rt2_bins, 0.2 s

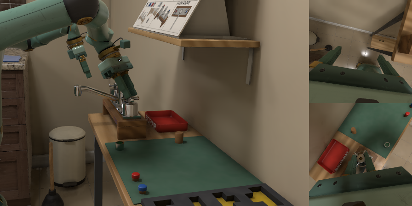R 553 -149 133, 40 -41 -82, -72 -70 0, 24. L 473 309 120, 34 0 -94, 0 -100 0, 110. Base. Camera 298 -1183 385, 30 92 -25, 95 -30 4

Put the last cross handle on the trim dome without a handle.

0 128 129 128 128 128 128 167 128 128 128 128 128 128 0 128 128 128
